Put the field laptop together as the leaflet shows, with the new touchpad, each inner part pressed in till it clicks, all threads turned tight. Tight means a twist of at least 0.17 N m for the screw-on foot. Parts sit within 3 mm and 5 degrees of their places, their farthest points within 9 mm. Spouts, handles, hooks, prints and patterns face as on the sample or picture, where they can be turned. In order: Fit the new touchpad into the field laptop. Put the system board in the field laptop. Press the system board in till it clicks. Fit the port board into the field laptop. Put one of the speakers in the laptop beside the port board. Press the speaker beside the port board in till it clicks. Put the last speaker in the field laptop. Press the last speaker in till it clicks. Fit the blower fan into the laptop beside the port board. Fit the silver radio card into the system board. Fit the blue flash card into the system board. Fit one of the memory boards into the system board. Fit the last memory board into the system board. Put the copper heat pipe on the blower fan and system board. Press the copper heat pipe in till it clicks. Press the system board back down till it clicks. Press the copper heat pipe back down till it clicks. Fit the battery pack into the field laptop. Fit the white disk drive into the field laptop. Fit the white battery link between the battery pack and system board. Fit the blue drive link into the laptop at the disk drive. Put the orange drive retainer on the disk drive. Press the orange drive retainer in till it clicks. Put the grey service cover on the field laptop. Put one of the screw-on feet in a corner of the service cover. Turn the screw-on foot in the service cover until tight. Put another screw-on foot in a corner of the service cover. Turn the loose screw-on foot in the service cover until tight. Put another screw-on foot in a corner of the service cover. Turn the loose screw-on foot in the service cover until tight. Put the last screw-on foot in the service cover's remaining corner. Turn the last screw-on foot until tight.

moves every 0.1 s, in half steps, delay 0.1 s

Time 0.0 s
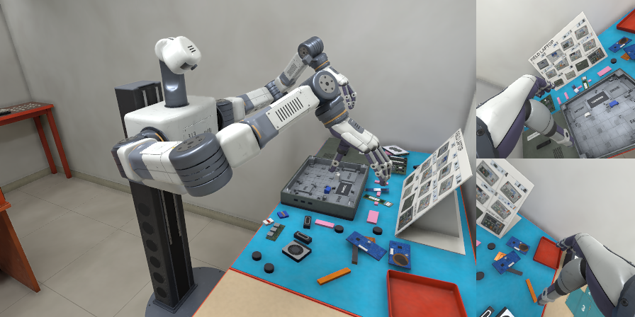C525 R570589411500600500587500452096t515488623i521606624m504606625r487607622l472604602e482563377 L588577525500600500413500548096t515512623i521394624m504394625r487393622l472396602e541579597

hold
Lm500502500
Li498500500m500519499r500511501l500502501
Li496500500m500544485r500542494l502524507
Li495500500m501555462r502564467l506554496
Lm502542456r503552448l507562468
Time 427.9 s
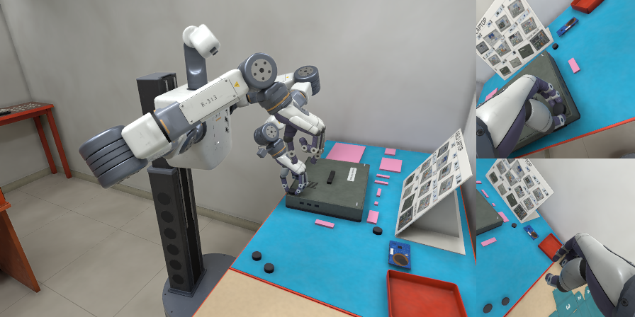C525 R536576405500600500599500487015t515525625i515568625m506543574r490541566l478539560e441559380 L545642484500600500413500549020t516473624i523438625m506438625r490459562l479460556e568560554

L498502501499624503500i499510497m500508497r500500497l500500498
L496502502499618503500e486446563
L496502502499606503500i499509498r500499497l500499498
L496502502498588501500
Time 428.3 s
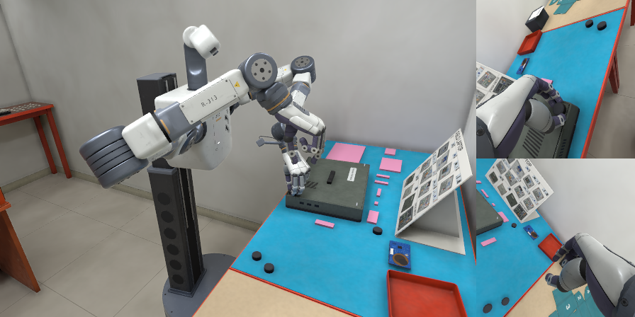C525 R537575405500600500599500487015t515525625i515568625m506543574r490541566l478539560e441559380 L544642484500600501474500597020t516473624i524437625m506438625r490459559l479460553e568553572

L498500501498554501500
Lt500484495r499499499l500499499
L500500500501504502500
hold
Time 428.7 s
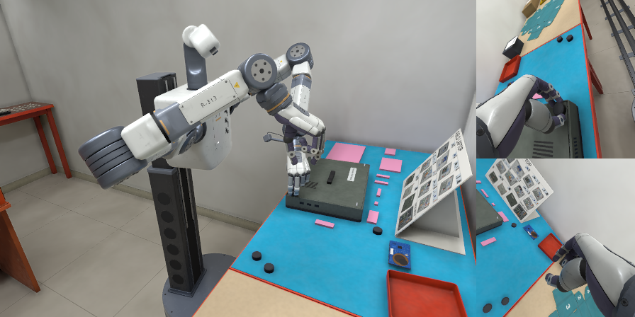C525 R536576405500600500599500487015t515525625i515568625m506543574r490541566l478539560e441558380 L544642484500600499507501600020t515473624i524438626m506438625r490458557l479459552e563540568

hold
Lt501484496i498509497r500499499l500500499
Lt500492499i499504499m500504499
L500500500502498499500t500501500i500499500m500499500r500501500l500500501
L500500500502496499500t500502500i500497500m500498500r500501501l500500501
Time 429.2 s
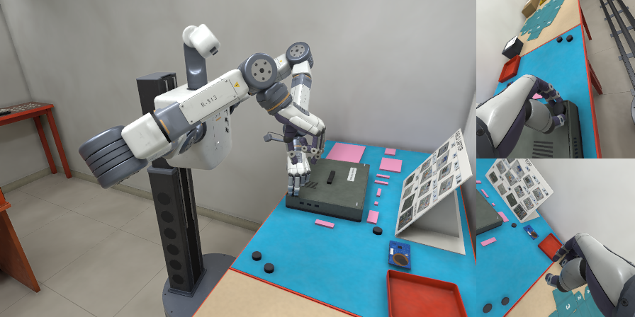C525 R536576405500600500599500487015t515525625i515568625m506543574r490541566l478539560e441558380 L544642484500600500507500600020t515473624i524438626m506438625r490457556l478458551e563539567

L499502503500488500500t500504500i500496500m500496500
L499502503500460500500t500507500i500489500m500490500r500501502l501501502e529572542
L501502502500428500500i500488500m500489500r500500504l501502503
L503502501500402500500i500494500m501490500r500501503l500501502e529592507
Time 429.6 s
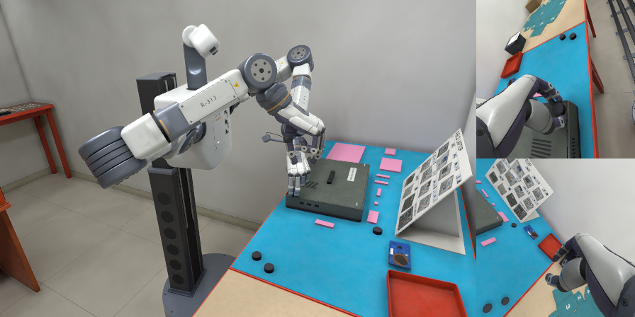C525 R536576405500600500599500487015t515525625i515568625m506543574r490541566l478539560e441558380 L544642484500600500490500600032t515478624i524430626m506432625r490459558l478459553e567550573

L504500498500390500500m501493500r500501506l501502503
L501500497500388500500t500498500i500502500l501502503e508544424
L501502497502390499500r500500504
L503502503502390499500i498504499m500503500r500500502l500500502e491528395
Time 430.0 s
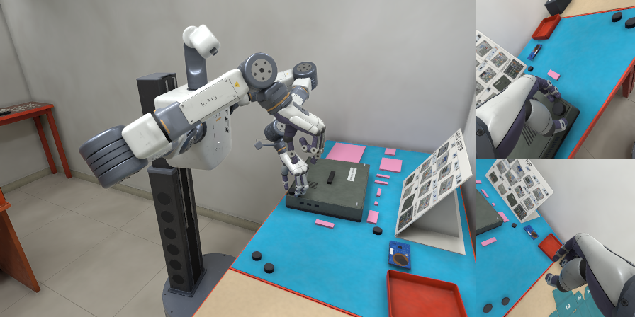C525 R536576405500600500599500487015t515525625i515568625m506543574r490541566l478539560e441558380 L544642484499600500435500576042t515481624i525424626m507423625r490460563l479461556e570559567

L508502508504388498500i497504499m500504500r500500502
L511502510504386498500i495504499m500505500e482528403
L507502510502388499500i496502499l500499501e480520415
L499502503502388499500e479526422
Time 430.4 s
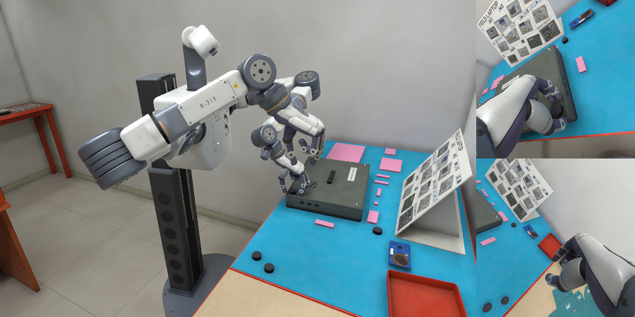C525 R536576405500600500599500487015t515525625i515568625m506543574r490541566l478539560e441559380 L544642484499600499401499513036t515479624i524429625m507427625r490460566l478462558e568565549

L497500499502392499500i500499500e482548440
L497500497502426499500i501498501m499499501l501500501
hold
Lm500499500
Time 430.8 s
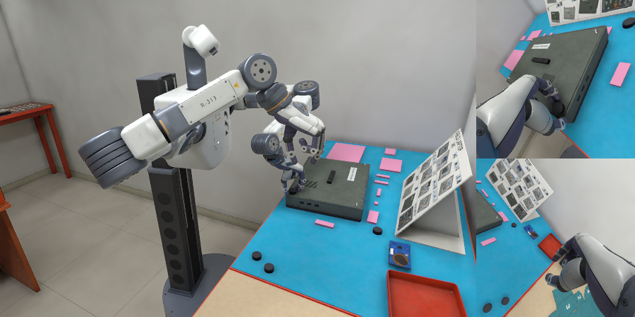C525 R536576405500600500599500487015t515525625i515568625m506543574r490541566l478539560e441559380 L544642484500600500414500449036t515479624i523429625m507428625r490460566l478461559e565572537

L501502502500500500500
hold
L500500500t500495500i500505500m500505500
L502500504
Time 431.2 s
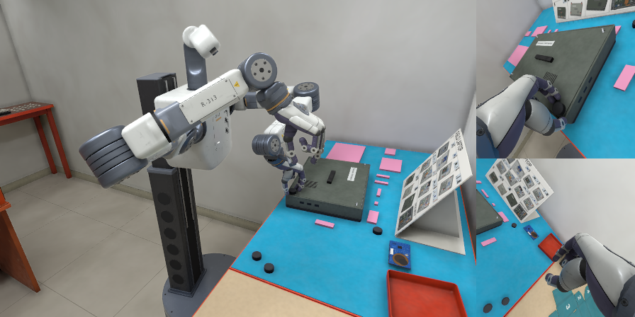C525 R536576405500600500599500487015t515525625i515568625m506543574r490541566l478539560e441558380 L544642485500600500416500446037t515479624i524428626m507427625r490460566l479461560e565572537

L502500505t500495500i500506500m500505500e502488505
L502500505500502500500t500495500i500506500m500505500e497474499
L501500502t500501500i500506500m500505500e496476495
L500502500500504500500i500506500m500505500e497484497
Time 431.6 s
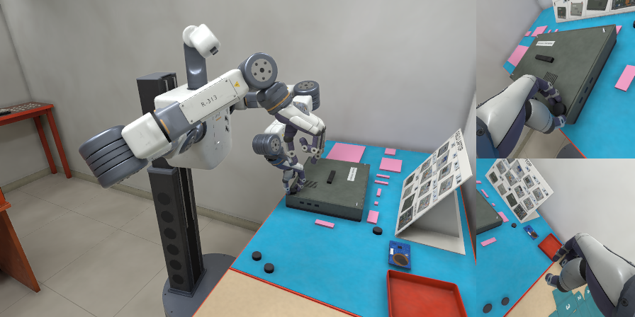C525 R536575405500600500599500487015t515525625i515568625m506543574r490541566l478539560e441558380 L545642485500600500415500447026t515475625i524434626m506433625r490460566l479461560e565570537

L500502500501516502500i500501500m500505500e503492507
L500502500501542502500m500505500
L499502498498570501500t500497499i500503499m500501499
L499502498498594501500t500490498i499507498m500503498r500500498l500500499
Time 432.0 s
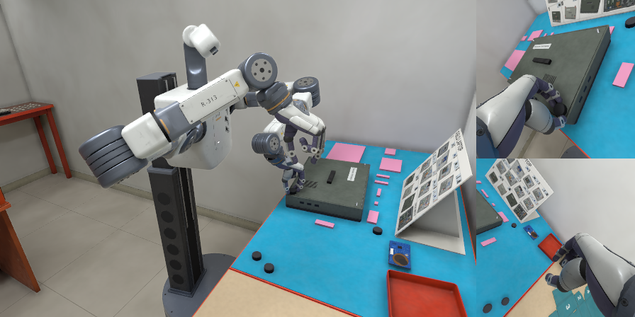C525 R537576405500600500599500487015t515525625i515568625m506543574r490541566l478539560e441558380 L545642486500600500407500462023t515476625i524436626m506439626r490460566l479461560e565566540

L499502498498612501500t501484496i499510497m500505497r500500497l500500497
L501502497500620500500t500482496i498511497m499507497
L498502496500622500500r500500497l501500497
L498502496500622500500r500500497l501499497e509472612
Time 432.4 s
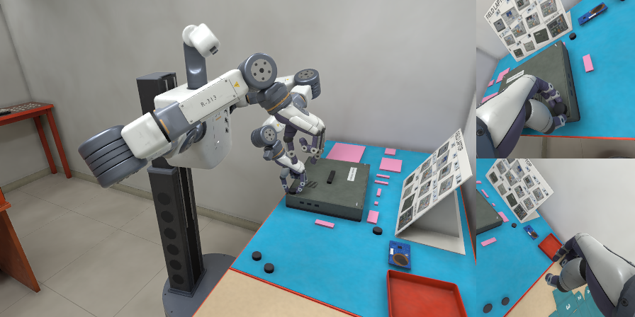C525 R536576405500600500599500487015t515525625i515568625m506543574r490541566l478539560e441558380 L545642485500600500406500533020t517474624i523437626m506441624r490460564l479461557e569561556

L497502497499624503500t497484495
L494502496499624503500t494484495m501503498r500500497l500500498e493460593
L495502498499608503500r500500497l500500498
L493502499498578501500
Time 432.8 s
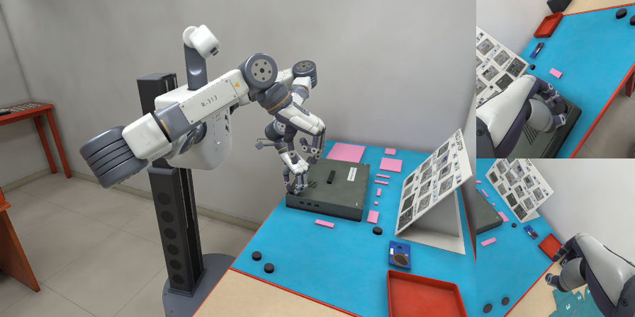C525 R537576405500600500599500487015t515525625i515568625m506543574r490541566l478539560e441559380 L546642485500600501449500586019t519473624i522436626m505442624r490460561l479460554e569556571

L491502500498548501500t493485496r500499498l500499498
L491502500501534502500
L497500499500488500500e503508497
Li500512496r499499499l500499499
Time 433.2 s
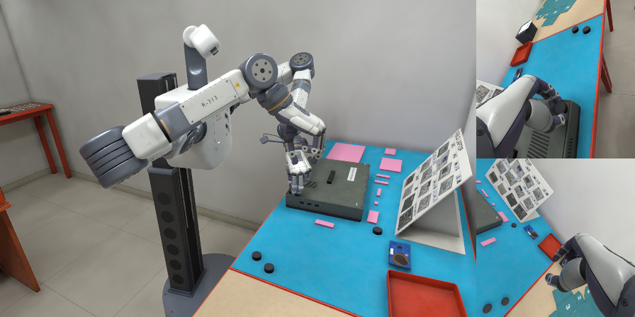C525 R537576405500600500599500487015t515525625i515568625m506543574r490541566l478539560e441558380 L545642485501600500488500599019t517472624i523436626m506440624r490459558l479459552e567549574

L500500500500480500500
Li499513496m500505498r500499499
hold
L500498500500504500500t498478492i497516495m500508497r500498499
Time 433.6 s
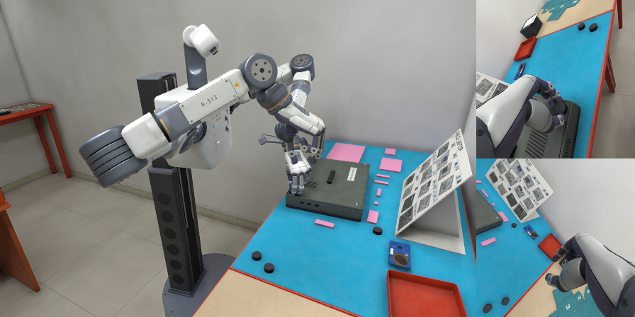C525 R537576405500600500599500487015t515525625i515568625m506543574r490541566l478539560e441558380 L545642485501600500476500597019t515473624i525437626m506440624r490459557l478459551e567551574

L500498500500510500500t499476491i497516494m500509496
L500500500500518500500t499474491i496518494m500510496
L500500500500526500500i496519494
L498500501500532500500
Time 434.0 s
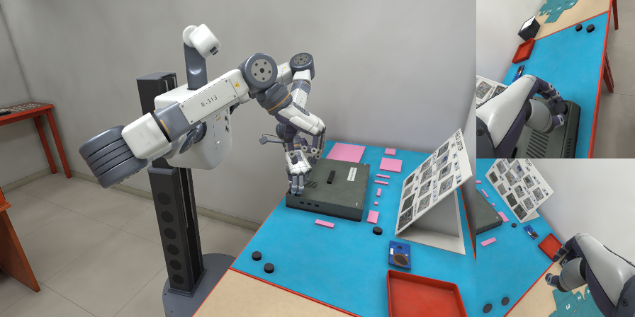C525 R537576405500600500599500487015t515525625i515568625m506543574r490541566l478539560e441558380 L546642485501600500481500598018t515472624i524437626m506441624r490457556l478458551e567550574

L497500499500534500500
L497500499500528500500
Lt496474490i498520492
hold
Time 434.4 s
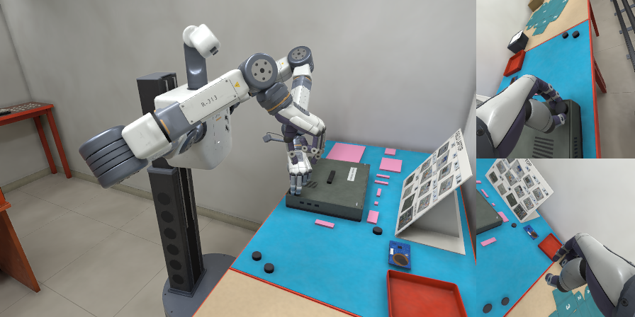C525 R537576405500600500599500487015t515525625i515568625m506543574r490541566l478539560e441558380 L546642485501600499502501600018t517472624i523437627m506442625r490457556l478458551e564542570

hold
L496498502502496499500t496480493i498514495m500506497
L496496502502490499500t498493498i499505499m500502499
L497482503500486500500t500501500i499499500m500499500
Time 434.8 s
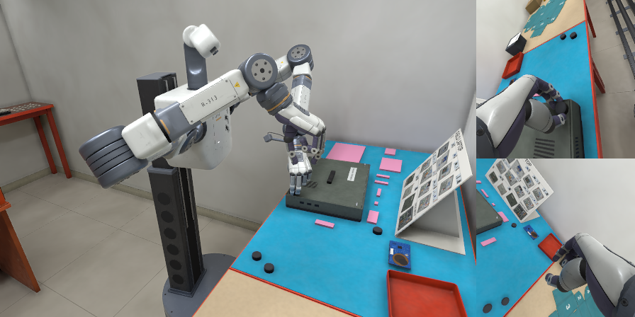C525 R537576405500600500599500487015t515525625i515568625m506543574r490541566l478539560e441558380 L546642484501600500502500600018t517473624i525437626m506442625r490457556l478458551e564542570

L502464499500486500500t500503500i499497500m500497500
L520440487500486500500t500505500i499496499m500496499
L544430470500486500500t499509500i500489499m500487500r500502503l500500503e470442491
L576444449500482500500t499505500i500491499r500503504l500501503e495490493
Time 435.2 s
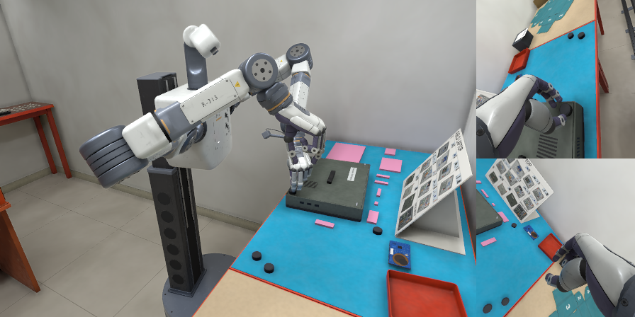C525 R536575405500600500599500487015t515525625i515568625m506543574r490541566l478539560e441558380 L548635483501600500491500600026t517476624i524433626m506438624r490457556l478458551e561536572

L598472435501478502500t499502500i500495500r500502506l501502506e519538488
L614496431501474502500t499500500l500501503
L617506427501474502500i500501500r500500503l500500503
L613510424500474500500m500499500r500500502l500500502
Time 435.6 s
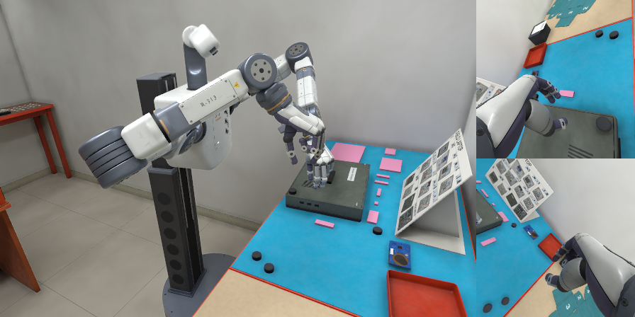C525 R537576405500600500599500487015t515525625i515568625m506543574r490541566l478539560e441559380 L564629473500600501479500598039t516480624i524426626m506427625r490460562l478460556e563541569

L613516424499474498500r500500502e522572440
L613526424499474498500r500500502e523596444
L613536429500474500500r500500502l500500501e515596434
L610546432500476500500e501584419
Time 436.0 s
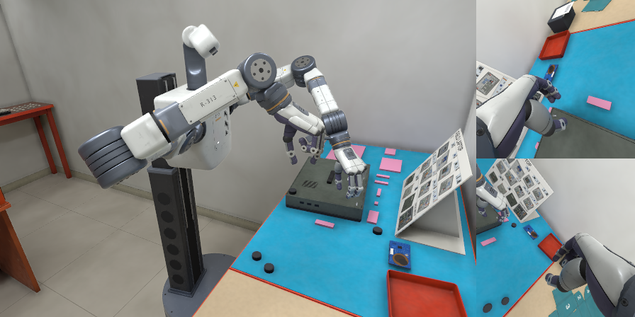C525 R536576405500600500599500487015t515525625i515568625m506543574r490541566l478539560e441558380 L588633457500600501461499592039t515480624i524427625m507426625r490460565l478460558e568559555

L604550433499476498500e489578411
L581550445499480498500l501501501e483568422
L557546462499486498500
L533530481
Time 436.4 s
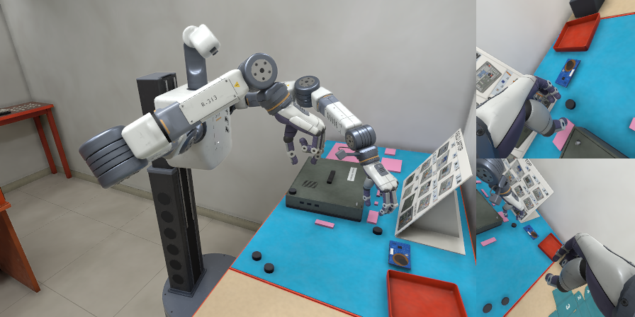C525 R536576405500600500599500487015t515525625i515568625m506543574r490541566l478539560e441558380 L606642446499600501448498586039t515480624i524427625m507426625r490460566l479461559e566572540

hold
hold
hold
hold
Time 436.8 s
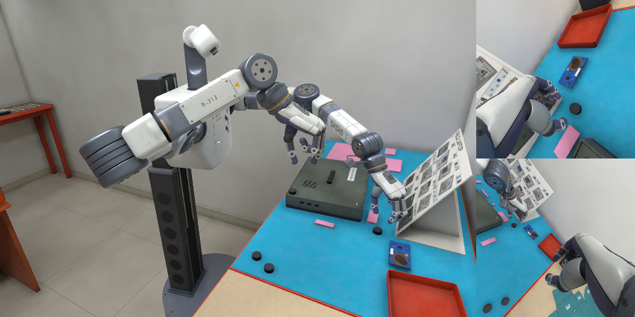C525 R536576405500600500599500487015t515525625i515568625m506543574r490541566l478539560e441558380 L609644444499600501447499585039t515480624i524427625m507426625r490460566l479461560e565574538

L493516494499498498500
L484534489
Re500500500 L477552486e496536491
L479554487e496544491
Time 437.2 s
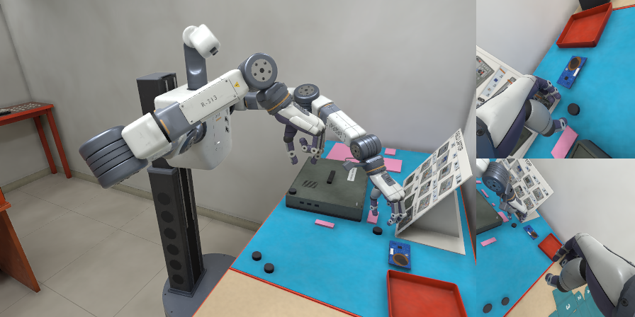C525 R536576405500600500599500487015t515525625i515568625m506543574r490541566l478539560e441558380 L608647443500600500446500584039t515480624i524427625m507426625r490460566l479461560e565575537

L487544490e496542495
L496526495e496528502
Le499516503
L501502502500498500500
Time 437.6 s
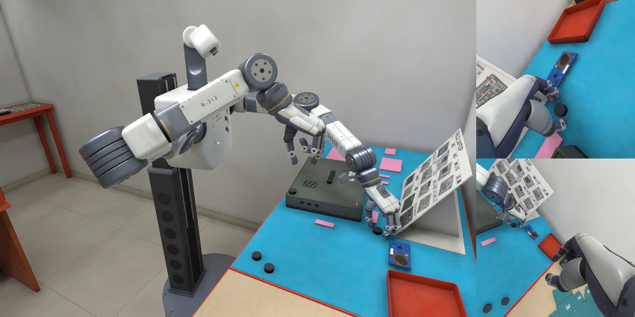C525 R536576405500600500599500487015t515525625i515568625m506543574r490541566l478539560e441558380 L605656441500600500446500584039t515480624i524427625m507426625r490460566l479461560e564583536

hold
hold
hold
Lt500495500i500505500m500504500
hold
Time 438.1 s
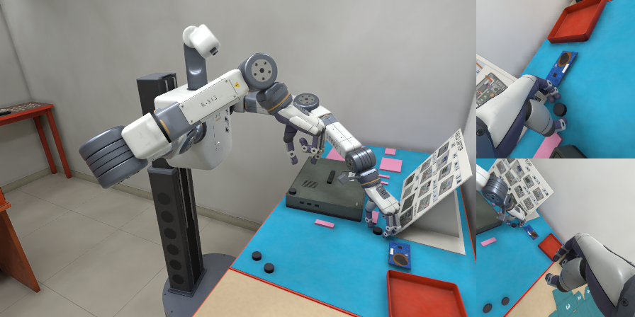C525 R536576405500600500599500487015t515525625i515568625m506543574r490541566l478539560e441558380 L605656442500600500446500584037t515480624i524428625m507427625r490460566l479461560e564583536

Li500505500m500504500
Lt499497500i500505500m500504500
Lt499497500i500505500m500504500
Lt500497500i500505500m500504500
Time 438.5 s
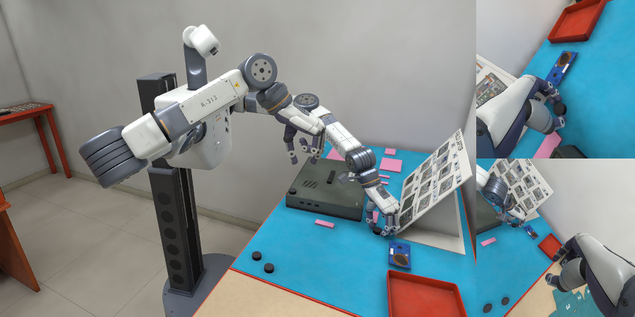C525 R536576405500600500599500487015t515525625i515568625m506543574r490541566l478539560e441558380 L605656442500600500446500584027t515475624i524434625m506432625r490460566l479461560e564583536

Lt500496500i500505500m500504500
Lt500501500i500501500m500504500
Lm500505500
Lt501497499i499503499m500501500
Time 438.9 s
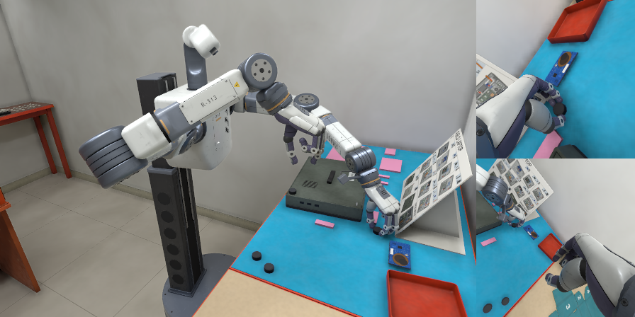C525 R536576405500600500599500487015t515525625i515568625m506543574r490541566l478539560e441558380 L605656442500600500446500584024t515475625i524436626m507436625r490460566l479461560e564583536

Lt501490498i499506499m500501499r500500499l500500499
Lt501489498r500500497l501500497
Lt501489498m500503499
Lt501489498i499506498m499504499r500500497l501500497
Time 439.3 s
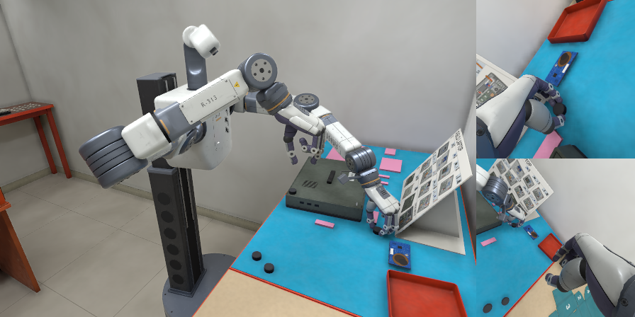C525 R536576405500600500599500487015t515525625i515568625m506543574r490541566l478539560e441558380 L605656442500600500446500584022t515473624i524437626m507436625r490460564l479461558e564583536

Li499507498r500500497l500500497
Lm500504498
Lt502489497r500500497l500500498
Lt502488497r500500497l500499498
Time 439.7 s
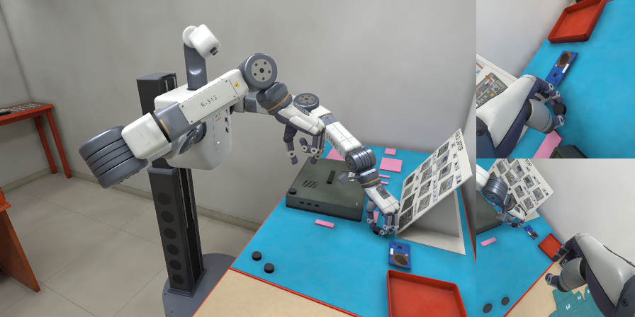C525 R536576405500600500599500487015t515525625i515568625m506543574r490541566l478539560e441558380 L605656442500600500446500584021t514473624i524438626m506437625r490460561l479461555e564583536

Ll500499498
Lr500499498l500499498
Li498508497m499505498
Lt502487497r500499499l500499499
L500494500r499499499
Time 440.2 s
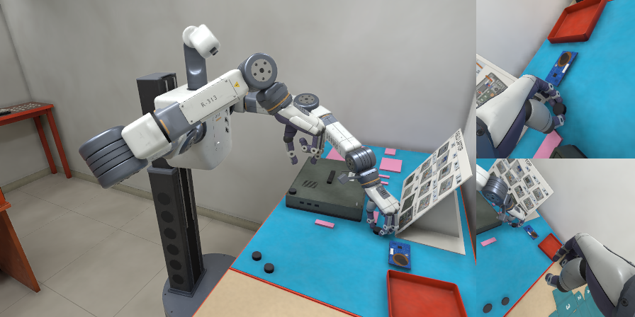C525 R536576405500600500599500487015t515525625i515568625m506543574r490541566l478539560e441558380 L605656442500600500446500584021t514473624i524438626m506437625r490459558l479460552e564583536

L498482501l500499499e503500512
L497452508500496500500r500499499l500499499e509484526
L495422519500490500500t502486497r500499499e516458537
L490398548500478500500t502486496e522422560
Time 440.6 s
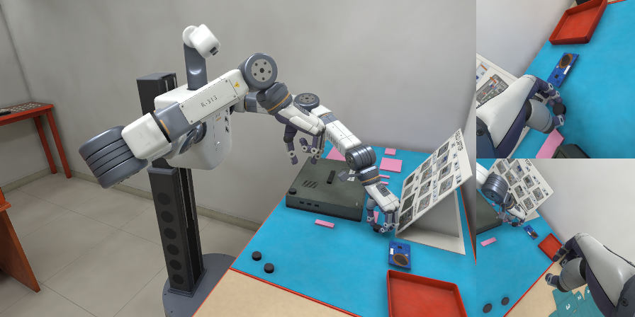C525 R536576405500600500599500487015t515525625i515568625m506543574r490541566l478539560e441558380 L604652442500600500445500584021t514473624i524437625m506437625r490458557l478459551e565583538

L483396575500466500500i499509497r500499499e521404578
L477406602500454500500e516400596
L471420613500446500500
L470434622501440502500
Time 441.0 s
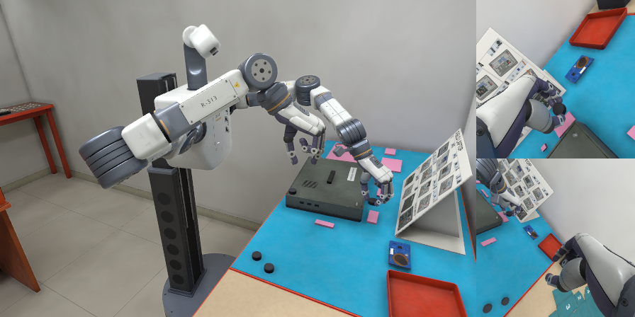C525 R536576405500600500599500487015t515525625i515568625m506543574r490541566l478539560e441558380 L601631457501600500426501568020t514472624i524438625m506437625r490457556l478458551e569562557

L468442627501438502500
L468452632501438502500e489442584
L467460634503436501500e484448579
L468470636503434503500e483458575
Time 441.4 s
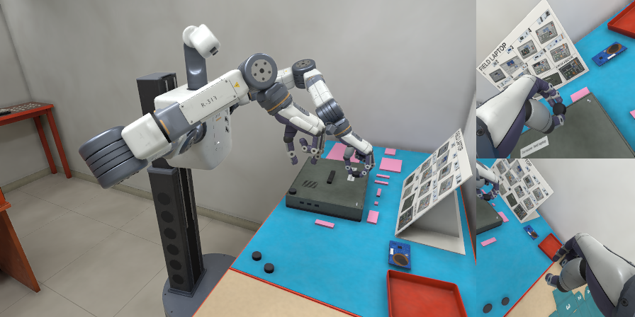C525 R536576405500600500599500487015t515525625i515568625m506543574r490541566l478539560e441558380 L595620482501600499406501533020t514472624i524438625m506437625r490457556l478458551e567551574

L467478639503434503500e482470573
L468486641501432502500e480478574
L466496642503432501500e480486574
L466506642503432501500e481498572
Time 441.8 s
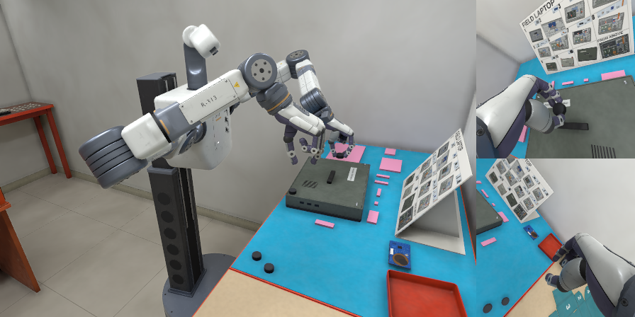C525 R536576405500600500599500487015t515525625i515568625m506543574r490541566l478539560e441558380 L589616504501600499400501495020t514472624i524438625m506437625r490457556l478458551e565547585

L465514640503432503500e480502574
L467526639502432504500e478510575
L468538636502434504500
L468556632503438501500
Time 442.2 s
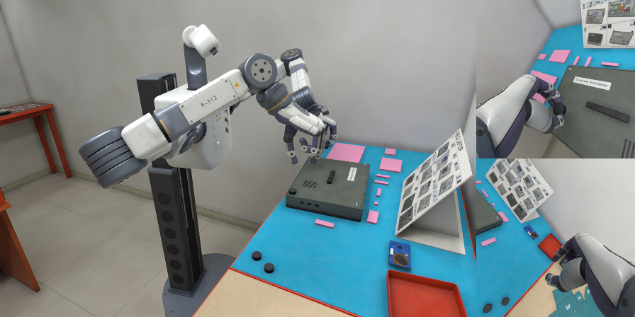C525 R536576405500600500599500487015t515525625i515568625m506543574r490541566l478539560e441558380 L582619534501600499415500448020t514472624i524438625m506437625r490457556l478458551e559548603

L471570618503444501500
L478574588503458501500
L486564558501472502500
L492540527501486502500
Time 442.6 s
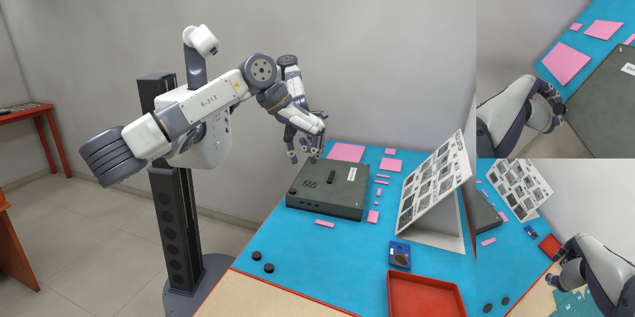C525 R536576405500600500599500487015t515525625i515568625m506543574r490541566l478539560e441558380 L577630553501600500435500424020t514472624i524438625m506437625r490457556l478458551e557555612

hold
hold
L500500500
hold
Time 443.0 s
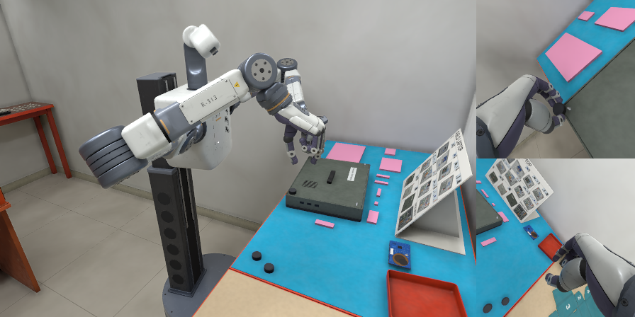C525 R536576405500600500599500487015t515525625i515568625m506543574r490541566l478539560e441558380 L576635557500600500440500420020t514472624i524438625m506437625r490457556l478458551e557558614

L504504498
L507512497e505498491
L511520495503502501500
L514524496
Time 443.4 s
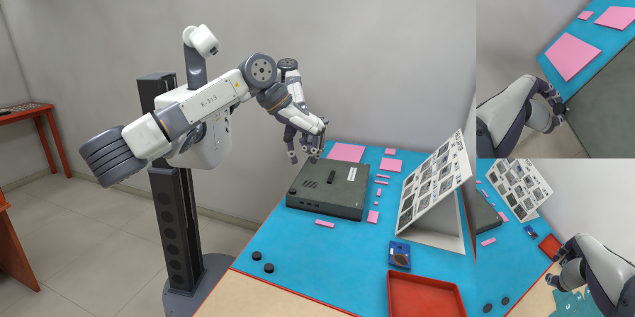C525 R536576405500600500599500487015t515525625i515568625m506543574r490541566l478539560e441558380 L577637556500600500439500421020t514472624i524438625m506437625r490457556l478458551e558558612

L510524498500502500500
L506522499
L500518500
L500512500
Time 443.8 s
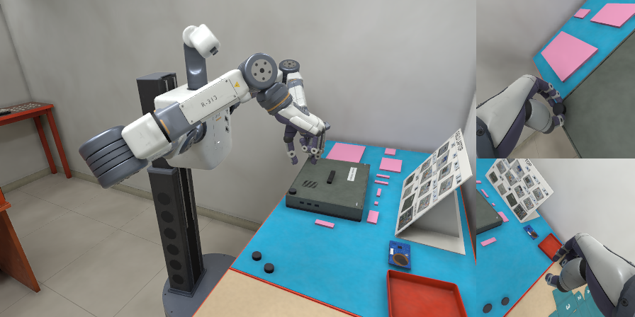C525 R536576405500600500599500487015t515525625i515568625m506543574r490541566l478539560e441558380 L579641556500600500439500421020t514472624i524438625m506437625r490457556l478458551e559560611

L500508500
hold
hold
hold
L499502498500512500500t502485496i498510497m500506498
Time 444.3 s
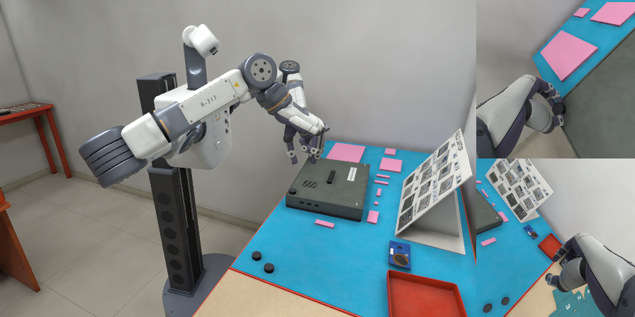C525 R536576405500600500599500487015t515525625i515568625m506543574r490541566l478539560e441558380 L579642556500600500439500421020t514472624i524438625m506437625r490457556l478458551e559561611

L499502498500526500500t502484496i498511497
L499502498500552500500
L499502498500576500500t503484496e460524568
L497502499498598501500e432548600
